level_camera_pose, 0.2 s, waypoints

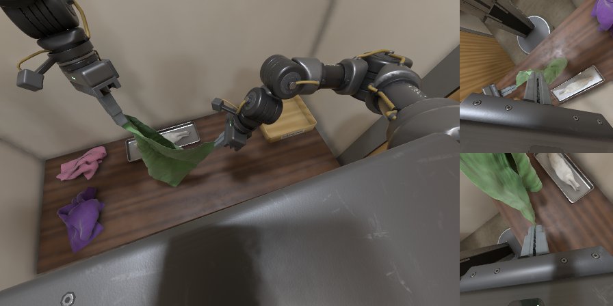R -35 551 320, -54 84 0, 6 4 100, 2. L -244 362 272, 20 93 -31, -78 35 52, 2. Base. Camera 821, 0 89 46, 100 0 0
R491638330446584500506504600002 L439591318520593469422535552002 B500500500

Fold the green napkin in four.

R498629330459590488495511599003 L437596312537589472415544530003
